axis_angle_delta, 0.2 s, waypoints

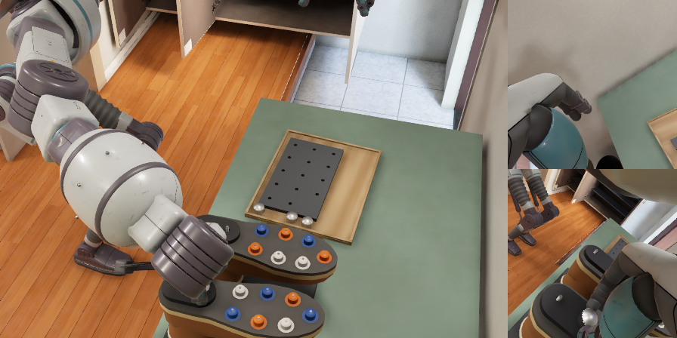R 675 -753 197, 1 1 -100, -15 99 1, 12, tips 21 33 154, 24 76 155, 9 54 92. L 760 -24 346, 0 0 -100, -100 0 0, 119, tips 22 14 152, 30 -130 154, 6 -130 154. Base. Camera 921 -1332 1052, -19 70 -69, 97 26 0

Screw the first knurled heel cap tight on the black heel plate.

right position: 0.0 0.0 0.0; rotation: -0.70 0.60 -0.38 0.4; gripper: 0.0; thumb: 0.1 0.7 -0.1; index: 0.1 -0.5 -0.1; middle: -0.1 0.0 -0.1
left position: 0.0 0.0 0.0
base: 0.0 0.0 0.0
